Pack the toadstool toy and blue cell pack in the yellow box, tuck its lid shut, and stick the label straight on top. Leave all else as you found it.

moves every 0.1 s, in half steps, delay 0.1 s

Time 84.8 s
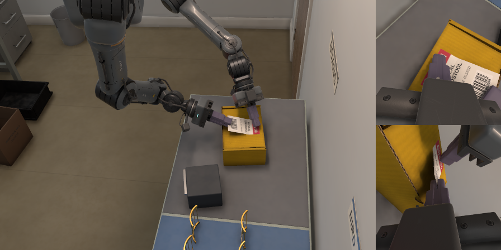C545 R516755505591530471531405499000e432684478 L539757502524566429405501469000e474680599

R500498500 L470512505
R500496500 L470510505
L479510504
hold
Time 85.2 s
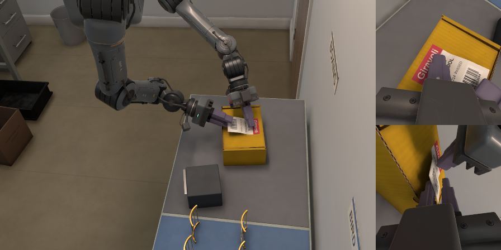C545 R517754505591530471531405499015e431684477 L534758502523566429405501469000e470681601

hold
hold
hold
hold
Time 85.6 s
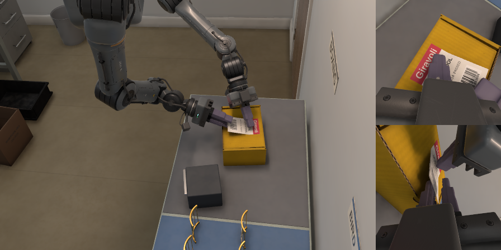C545 R517754505591530471531405499015e431684477 L534758502524566429405501469000e470681602

R487500501
R475500502e479496504
R464498504e469494503 L493510504
R463496502e471494502
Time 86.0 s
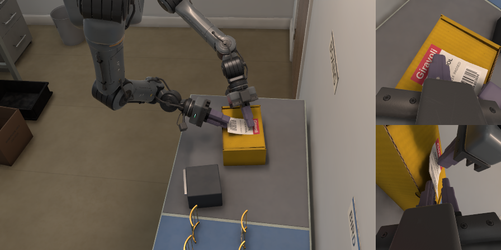C545 R513754505591530471531405499015e429683477 L534758502523566429405501469000e470681602

R463494502
R463494502
R477498501
R491500501
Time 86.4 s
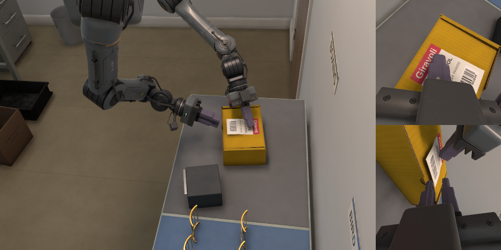C545 R505753506591530471531405499015e423682477 L534758502523566429405501469000e470681602

hold
hold
R482492490500500500507 L486510504
R466480479500500500519e452490473 L474510504
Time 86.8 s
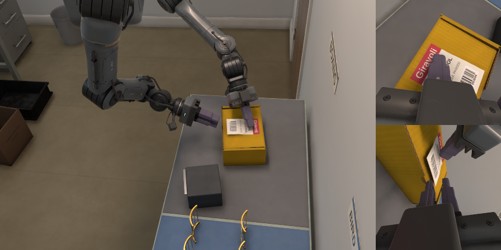C545 R505753506591530471531405499015e423682477 L534758502524566429405501469000e470681602

R449474471e429482467 L464512504
R442468468500500500530e424474465 L458512505
R443466465e423468468 L454512506
R446470468500500500522e430466476 L454514506
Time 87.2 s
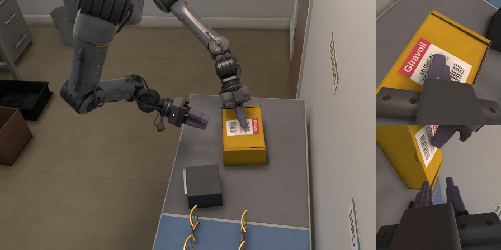C545 R494747499591530471531405499035e410678470 L527758502523566429405501469000e466682604

R458476475e449472480 L458512505
R470482483e466480488 L462512507
R485492491e482488497 L468512506
Re494496502 L477510505
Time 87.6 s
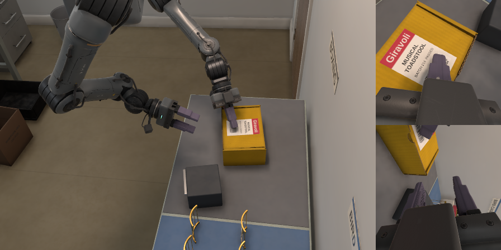C545 R486742494591531471532405499050e398672465 L519758502524566429405501469000e460682607

L493510504
R501500502 L511510502
L529510501
L540508500
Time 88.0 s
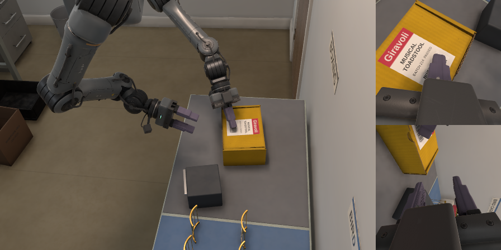C545 R486742494591530471531405499050e397671465 L519758502524566429405501469000e459682607

L550508501
L553508502
L553508502
L549508502
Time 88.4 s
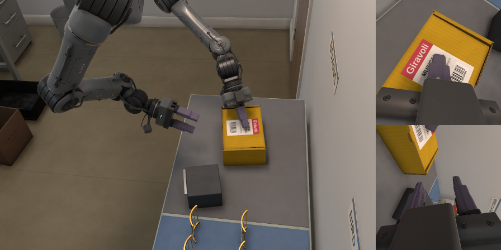C545 R486742494591530471531405499050e397671465 L529758502523566429405501469000e467681603

L540510500
L532510501
L517510504
hold
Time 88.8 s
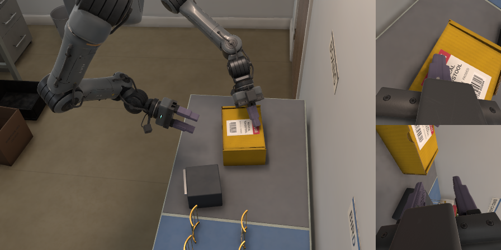C545 R486742494591530471531405499050e397671465 L540757501523566429405501469000e474680599

hold
hold
L496486505
L494460509501500502521
